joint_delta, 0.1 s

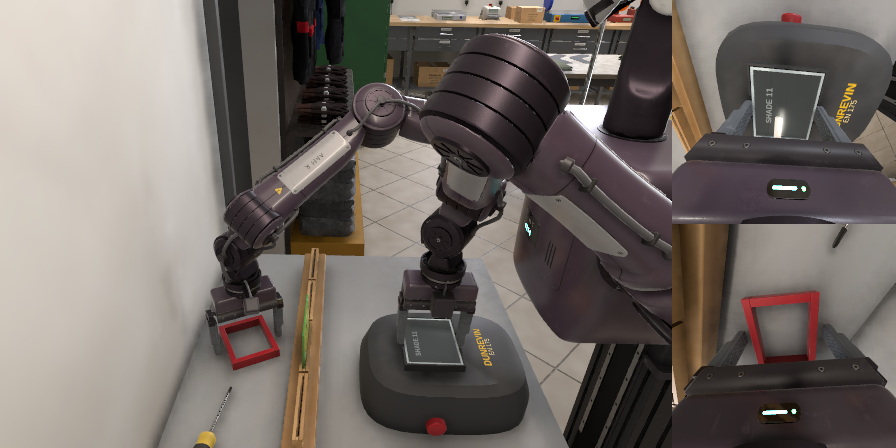R joints 100 3 -134 58 -57 30 -146, 607 -88 17, 0 0 -100, 90 44 0, 110. L joints 129 4 -115 130 -50 16 123, 278 -4 107, 2 0 -100, -100 0 -2, 89. Torso joints 678. Base. Camera 438 612 666, 0 -87 -49, -100 -1 1

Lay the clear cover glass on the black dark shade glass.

R501501500501500500500500 L493501494495504502491494 B500500500
